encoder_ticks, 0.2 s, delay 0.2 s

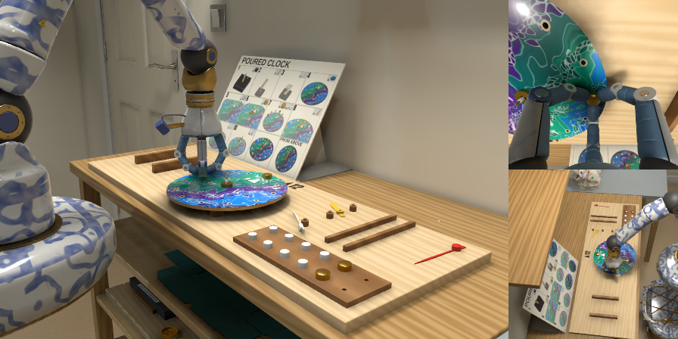R joints -17 28 -1 111 1 42 -44, 471 122 43, -1 0 -100, 50 87 -1, 14, tips 0 -15 132, 14 7 132, -13 7 132. Torso joints 490. Base. Camera -52 -783 355, 57 78 -28, 81 -59 -1
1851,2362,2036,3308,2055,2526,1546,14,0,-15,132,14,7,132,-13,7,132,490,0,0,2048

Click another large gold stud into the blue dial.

1852,2373,2037,3313,2055,2512,1546,0,0,-1,121,-6,-6,114,6,-5,114,490,0,0,2048
